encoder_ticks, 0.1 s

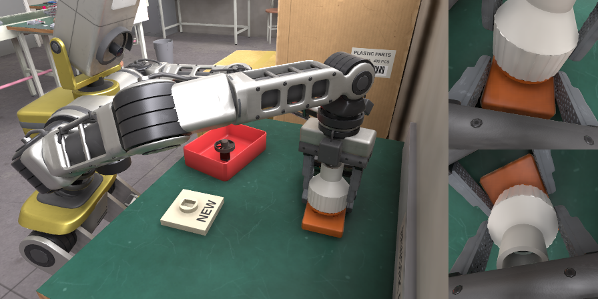R joints 121 19 -120 60 -56 90 145, 553 -162 923, 0 1 -100, 92 -38 0, 69. L joints 94 -5 -112 30 -2 69 -88, 557 -142 877, -19 -89 -42, -98 21 0, 71. Torso joints 228. Base. Camera 458 -662 1296, -16 84 -51, 99 16 -4
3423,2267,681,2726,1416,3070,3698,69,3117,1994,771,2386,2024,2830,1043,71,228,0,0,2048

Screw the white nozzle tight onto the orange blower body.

3441,2257,634,2728,1452,3049,3952,60,3116,1993,771,2384,2023,2832,1043,57,229,0,0,2048
